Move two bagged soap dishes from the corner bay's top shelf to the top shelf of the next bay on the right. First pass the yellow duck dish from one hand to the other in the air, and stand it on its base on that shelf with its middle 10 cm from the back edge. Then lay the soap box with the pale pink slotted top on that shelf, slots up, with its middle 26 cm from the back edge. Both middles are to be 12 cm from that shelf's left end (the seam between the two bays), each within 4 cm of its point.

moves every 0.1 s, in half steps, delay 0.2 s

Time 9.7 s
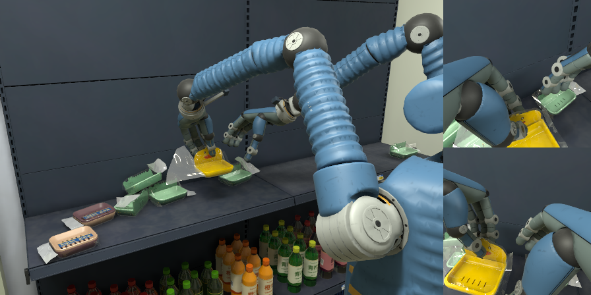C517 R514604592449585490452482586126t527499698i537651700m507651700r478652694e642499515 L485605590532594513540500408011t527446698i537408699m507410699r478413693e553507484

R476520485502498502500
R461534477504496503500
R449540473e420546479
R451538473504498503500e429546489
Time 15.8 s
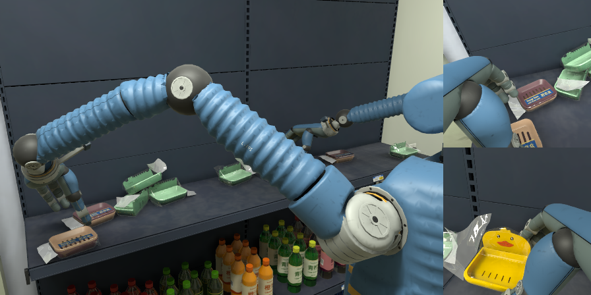C517 R577640667449585489452482586096t526514698i537637700m507636699r478631694e716556586 L384627507525594524561504421127t526502698i537349699m507349699r478348694e482527445

R502526502
R502512500
hold
hold
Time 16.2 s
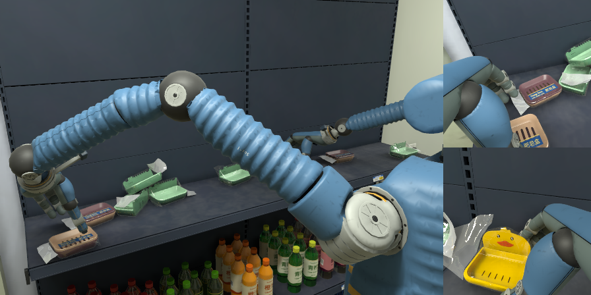C517 R577649668448585489452482586096t527514698i537637700m507636699r478631694e714560588 L382631505524594525562505421127t526502698i537349699m507349699r478348694e480529443

hold
hold
R503500496t501520499i500486500m500495500 L501514492500498500500t500496500i500506500m500505500r500505500
R503502496t500505500i500497500m500499500 L500532484500496500500
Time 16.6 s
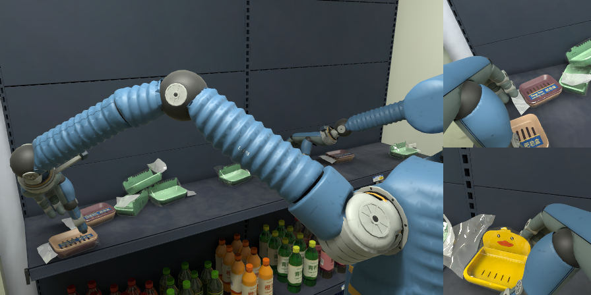C517 R577649669448585489452482586096t528514698i537637700m507635699r478631694e714560588 L382631505524594525562505422127t526502698i537349699m507349699r478348694e480529443

Rt500499500i500501500m500501500r500501500 L498554482t500496500i500506500m500505500r500505500
R503500496t500497500i500502500m500502500r500503500 L500564488t500496500i500506500m500505500r500505500
R510488499t500496500i500503500m500503500r500504500 L503564494t500496500i500506500m500505500r500505500
R522474505t499494500i500504500m500505500r500508500 L504558499t500496500i500506500m500505500r500505500e475544507
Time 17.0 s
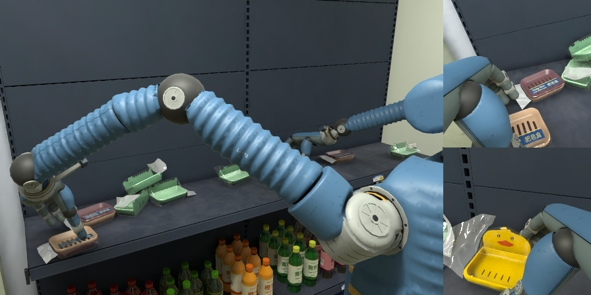C517 R577649669448585489452482586099t528513698i537639700m507637699r478631694e713560588 L381638503523594525563505423116t526497698i537356699m507354699r478353694e479531443

R539452513t498488500i500510500m500510500r500515500 L504540499t500496500i500506500m500505500r500505500
R554432515t498492499i500506500 L506526497t500496500i501506500m500505500r500505500
R574418518500500498500e551520493 Lt500496500i501500500m500505500r500505500
R589412516501500496500 L506502497t500496500i500498500m500505500r500505500
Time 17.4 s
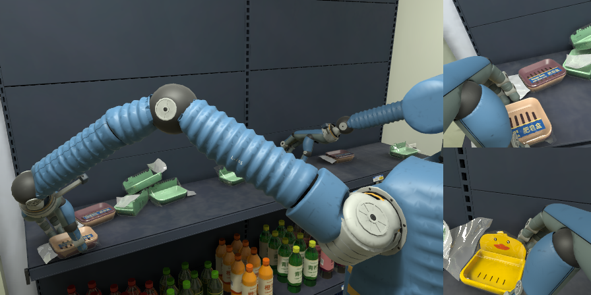C517 R581645670448585490452482586117t527503699i537647700m507645699r478645694e716560588 L381648503524594525563504422104t526492698i536364699m507361699r478360694e475536442

R601414515505500491500 Lt500496500m500505500r500505500
R605420512508498485500 Lt501500500i500501500m500500501r500505500
R604430506509498481500 Lt500493500i500506500m500501500
R600440503509498481500 Lt500484500i500510500m500504499r500502500
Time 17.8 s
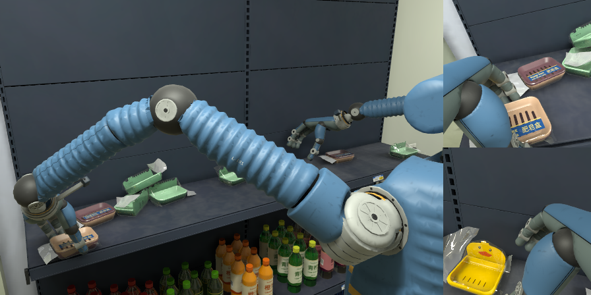C517 R596631674451587492452481586121t526501697i537648700m507648699r478648694e729559584 L381649503523594525563505423099t527489698i537363699m507365699r478366694e475536442

R591450502506500483500e529488482 Lt500478499i500512500m500506499r500503500
R580458502506500485500
R566464501504500486500 Lt501478499i500514500m500507500r500504500
R552472501503498490500 Lm500508499
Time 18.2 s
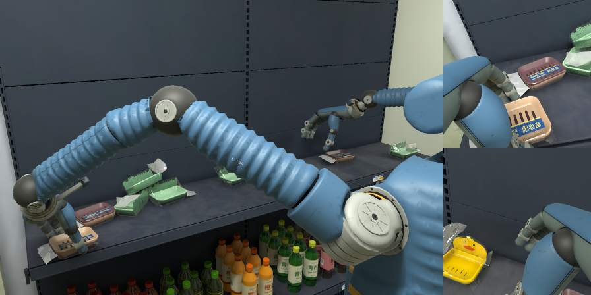C517 R613621675460591497450481585121t526501697i537648700m507648699r478648694e739554578 L381649503523594525563505423095t527487698i537366700m507366699r478367694e474537442

R534480500 Lt500478499
hold
R506496499498500498500
hold
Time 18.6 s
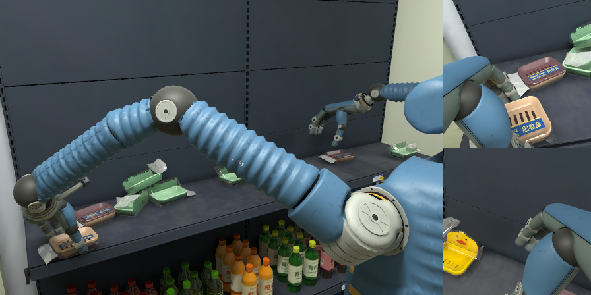C517 R621617676464593499449481584121t526501697i537648700m507648699r478648694e744553575 L381649503523594525563505423095t527487698i537366700m507367700r478368694e474537442

hold
L510478501
L518458504
L528430514
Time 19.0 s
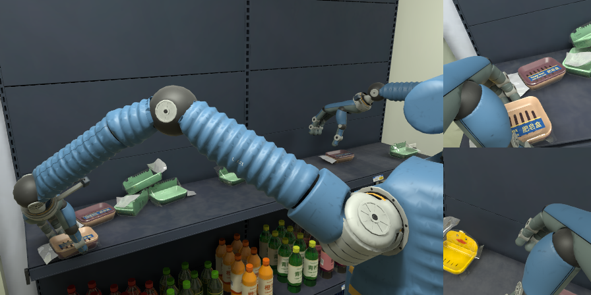C517 R621617676465594498449483584121t526501697i537648700m507648699r478648694e743553575 L381649503523594525563505423095t527487698i537366700m507367700r478368694e475537442

L542412520e539454523
L564404535e555440527
L585408545
L603430558498506498500
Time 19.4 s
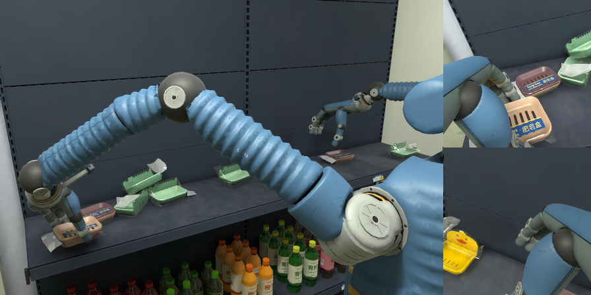C517 R621617676465594498449483584121t526501697i537648700m507648699r478648694e744553575 L386639505523594526564506423095t527487698i537366700m507367700r478368694e480530443

R504498499 L614452567498510498500e565452545
L620476572498514498500e557464542
L621490574500514498500
L622496572500512498500
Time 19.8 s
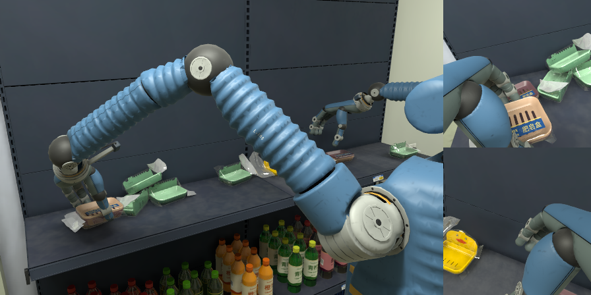C517 R622617676465594498449483584121t526501697i537648700m507648699r478648694e743553575 L403628516523594525562506422095t527487698i537366700m507367700r478368694e493516447

L624498571500512498500e555480543
L624498571500512498500e553482541
L622498570500512498500e551486541
L622498570500510498500e551488541
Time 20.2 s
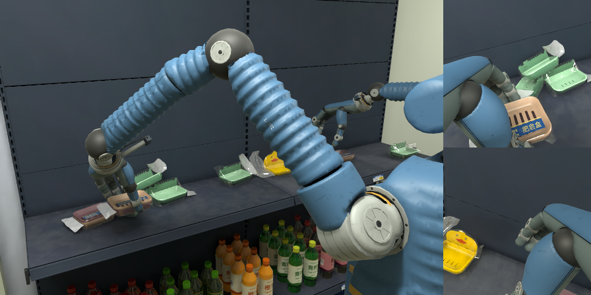C517 R621617676465594498449483584121t526501697i537648700m507648699r478648694e743553575 L424627529524594523557506418095t527487698i537366700m507367700r478368694e505508452

R501496496 L620498570500510498500e551490543
L622500570501510496500e551492543
L620498570500512498500e549494543
L620498570500512498500e551498543
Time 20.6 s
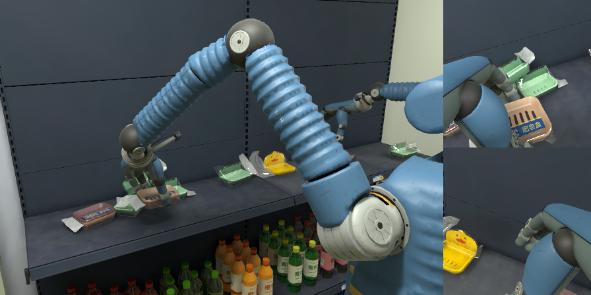C517 R622617676465594498449483584121t526501697i537648700m507648699r478648694e744553575 L445628542525594522552506415095t527487698i537366700m507367700r478368694e516503456

L620500570500510498500e551500545
L618500570500510498500e551502545
L618498570500510498500
L618498570502510498500t499477499m501506499
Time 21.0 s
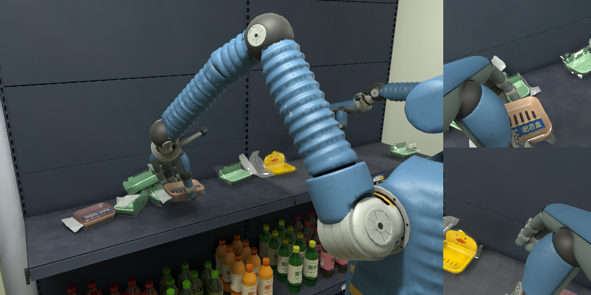C517 R622617676465594498449483584121t526501697i537648700m507648699r478648694e743553575 L466628555527594520547505412095t527487698i537366700m507367700r478368694e526500461

L618498568502510498500
L618500568502510498500e551512543
L618498568502510498500e551514543
L618498568502510498500e551516545
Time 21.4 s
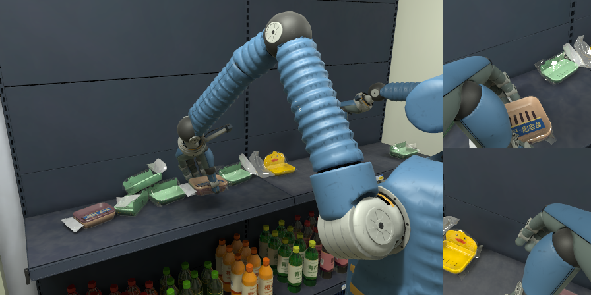C517 R622617676465594498449483584121t526501697i537648700m507648699r478648694e743553575 L487628568528594518542505409095t527487698i537366700m507367700r478368694e538499467

L618498570502510498500e554518547
L618498570502510500500e554522547
L620500568500510498500e536520537
L620500568502510498500e522518531
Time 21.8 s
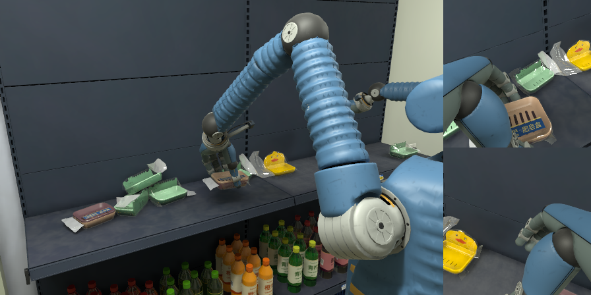C517 R622617676465594498449482584121t526501697i537648700m507648699r478648694e743552575 L508629581529594516537505407095t527487698i537366700m507367700r478368694e549500472

L618498568502510498500e505518527
L616498568502510498500e500520528
L616496570502510498500e494522529
L616496570504508499500e497526536
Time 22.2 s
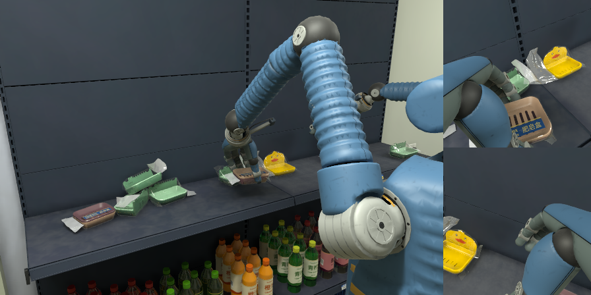C517 R622617676465594498449482584121t526501697i537648700m507648699r478648694e743552575 L529630594530594514531504405095t527487698i537366700m507367700r478368694e556501476

L618494572504508499500e505530541
L620496570504510499500e512536546
L620498570504510499500e520542551
L616504570504512499500e521548557
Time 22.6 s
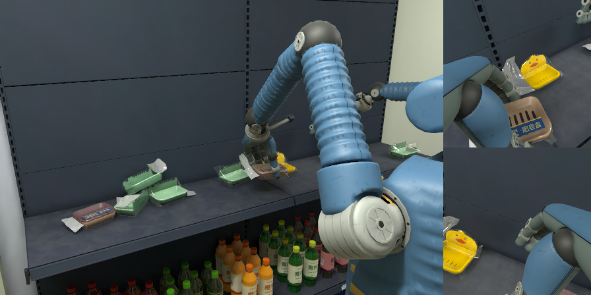C517 R622617676465594498449482584121t526501697i537648700m507648699r478648694e743552575 L550630606531594512526503403095t527487698i537366700m507367700r478368694e558504480

L612512569504512499500e516554563
L603528564e516560565
L590542554e518564565
L569556541e512564560
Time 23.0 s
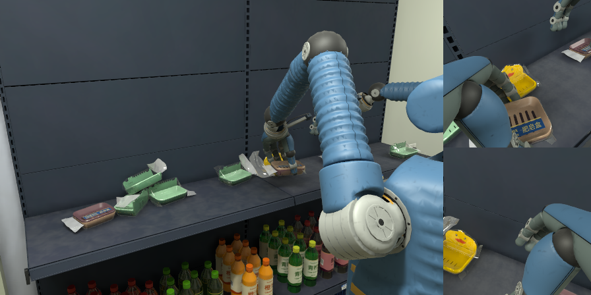C517 R622617676465594498449482584121t526501697i537648700m507648699r478648694e743552575 L570632619532594509519503402095t527487698i537366700m507367700r478368694e565510488

L552562531e499562556
L534560519e487558551
L521552513e480552544
L511538508
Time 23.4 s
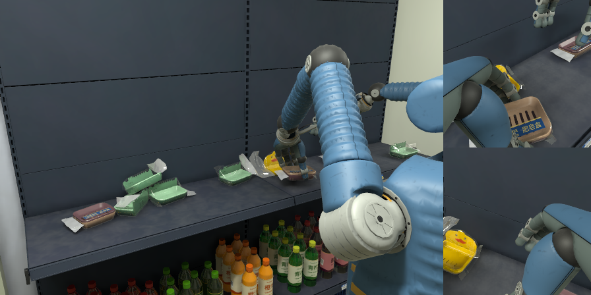C517 R622617676465594498449482584121t526501697i537648700m507648699r478648694e743552575 L583642627532594509518503402095t527487698i537366700m507367700r478368694e569518496

L505526505
L502514500
L499506496502500500500
hold
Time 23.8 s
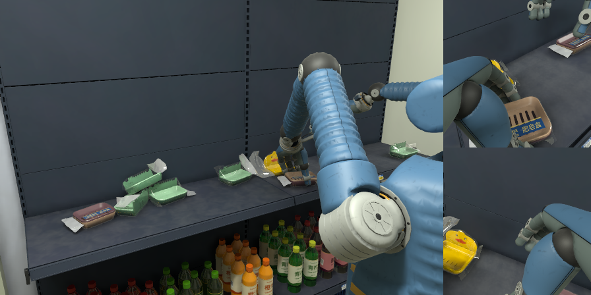C517 R622617676465594498449482584121t526501697i537648700m507648699r478648694e743552574 L586649630533594510518504402095t527487698i537366700m507367700r478368694e565523500

hold
hold
Lt500489500i500507500m500503500r500502500
Lt500499500i500500501m500501500r500500501
Lt500501500i500498500m500498500r500498500
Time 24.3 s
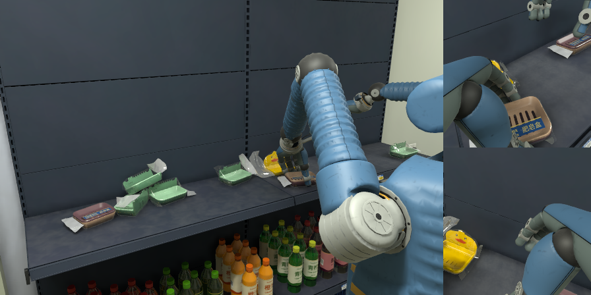C517 R622617676465594498449482584121t526501697i537648700m507648699r478648694e743552575 L586649630533594511518505402095t527487698i537366700m507367700r478368694e563524501

Lt500502500i500497500m500497500r500497500
Lt500503500i500497500m500496500r500496499
Lt500507500i500492500m500491500r500489500
Li500492500m500491500r500486500
Lt499504500r500491500
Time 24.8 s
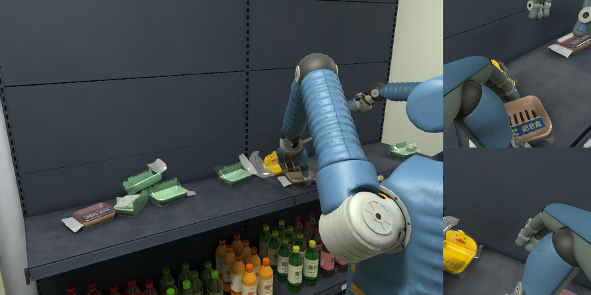C517 R622617676465594498449482584121t526501697i537648700m507648699r478648694e743552575 L586650630533594511518505402101t527490698i537363700m507363700r478365694e563524501

hold
hold
L499490496
L497474494
L495452491
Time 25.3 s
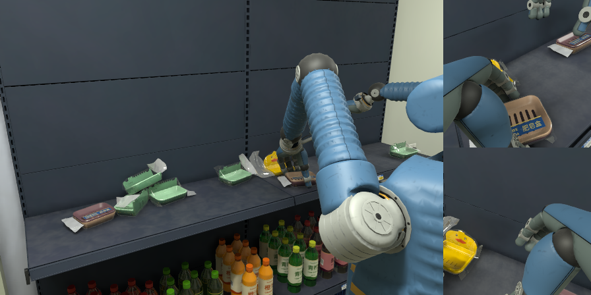C517 R622617676465594498449482584121t526501697i537648700m507648699r478648694e743552575 L586650630532594511518505402116t526497698i537355700m507355700r478353694e563524501

L492428487e542484485
L485410476e534470474
L473396460e525458461
L465396443e521450450
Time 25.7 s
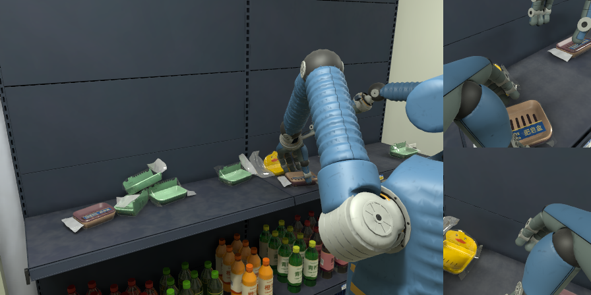C517 R622617676465594498449483584121t526501697i537648700m507648699r478648694e743552575 L586644629533594511518505402116t526497698i537355700m507355700r478353694e567520498

L460406432e511450447
L461422428e504458452
L462436433e503466460
L467450441e504476468
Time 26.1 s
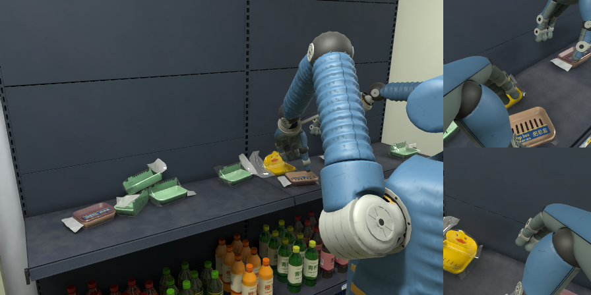C517 R622617676465594498449483584121t526501697i537648700m507648699r478648694e743552575 L581626621532594512518506402116t526497698i537355700m507355700r478353694e568509486

L474460452e507486479
L480470465
hold
hold
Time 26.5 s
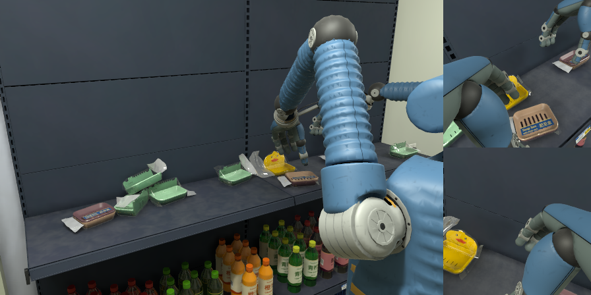C517 R622617676465594498449483584121t526501697i537648700m507648699r478648694e743552575 L576617611532594512519506402116t526497698i537355700m507355700r478353694e566500476

hold
hold
hold
hold
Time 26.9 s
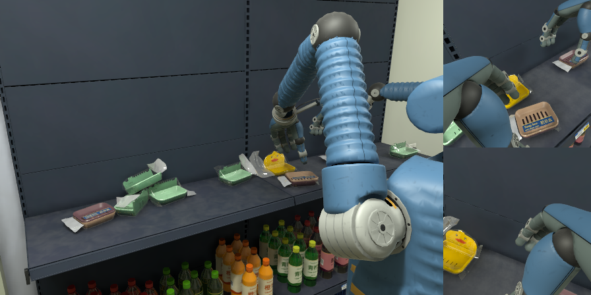C517 R622617676465594498449482584121t526501697i537648700m507648699r478648694e743552575 L575615609533594511518505402116t526497698i537355700m507355700r478353694e566499474

L497496494
L495496491
L493498491
L493498493
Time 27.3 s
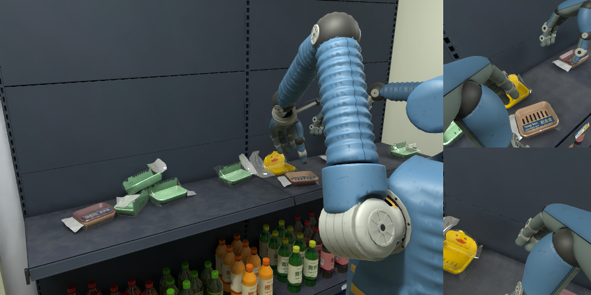C517 R622617676465594498449482584121t526501697i537648700m507648699r478648694e743552575 L575615609532594511518505402116t526497698i537355700m507355700r478353694e567499474

L495498493
hold
hold
hold
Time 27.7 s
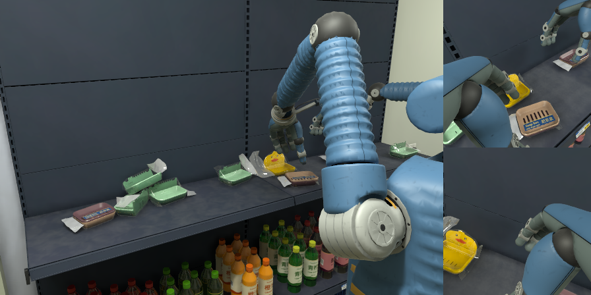C517 R622617676465594498449482584121t526501697i537648700m507648699r478648694e743552575 L574615608533594511518505402116t526497698i537355700m507355700r478353694e566499474

hold
hold
hold
hold
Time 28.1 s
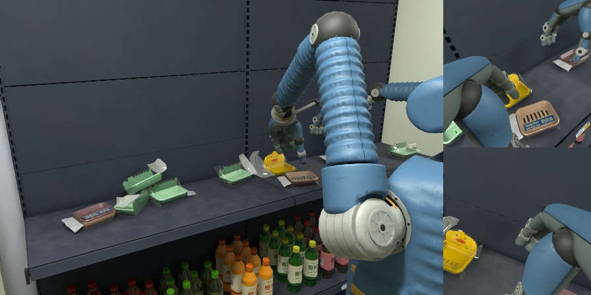C517 R622617676465594498449482584121t526501697i537648700m507648699r478648694e743552575 L574615608533594511518505402116t526497698i537355700m507355700r478353694e566499474

hold
hold
hold
hold
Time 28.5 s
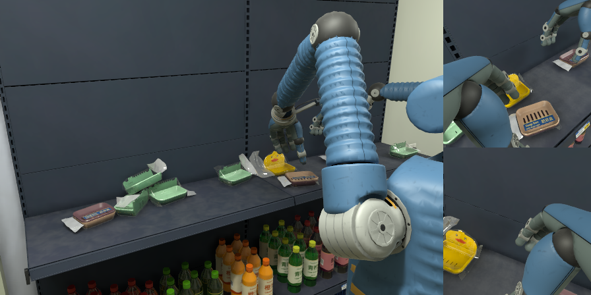C517 R622617676465594498449482584121t526501697i537648700m507648699r478648694e743552575 L574615608532594511518505402116t526497698i537355700m507355700r478353694e566499474

done
